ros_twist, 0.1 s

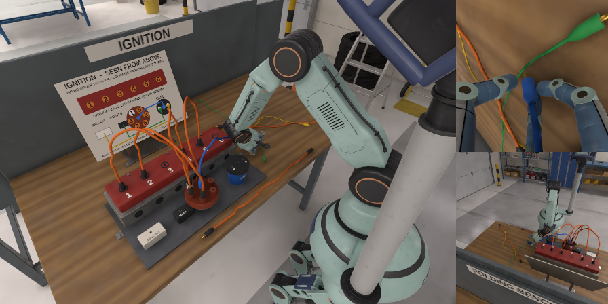R 434 -157 868, 4 -64 -77, 43 70 -57, 22, tips 0 -28 146, 11 9 145, -11 10 145. Base. Camera 31 580 1621, 43 -58 -69, -80 -60 1

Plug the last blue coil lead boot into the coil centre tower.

twist: {linear: {x: 0.000, y: 0.000, z: 0.000}, angular: {x: 0.00, y: 0.00, z: 0.00}}
gripper: {position: 0.024}
thumb: {thumb_x: 0.000, thumb_y: 0.000, thumb_z: 0.000}
index: {index_x: 0.000, index_y: 0.000, index_z: 0.000}
middle: {middle_x: 0.000, middle_y: 0.000, middle_z: 0.000}
cmd_vel: {linear: {x: 0.000, y: 0.000}, angular: {z: 0.00}}
